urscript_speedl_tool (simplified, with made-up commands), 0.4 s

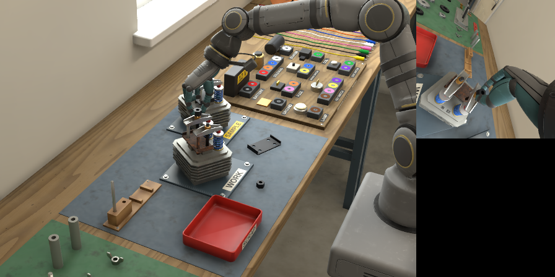R -12 728 1218, 0 100 0, -90 0 -43, 5, tips 14 27 104, 13 52 105, 6 37 53. Base. Camera 887, 1 55 83, 100 -2 0

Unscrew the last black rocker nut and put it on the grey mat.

speedl(in_tool([0.001, -0.003, 0.002, 0.01, 0.01, 1.77]), a=5)
rq_move(224)
set_thumb([0.000, -0.018, 0.003])
set_index([-0.004, 0.018, 0.003])
set_middle([0.000, 0.000, 0.000])
set_base([0.000, 0.000, 0.000])
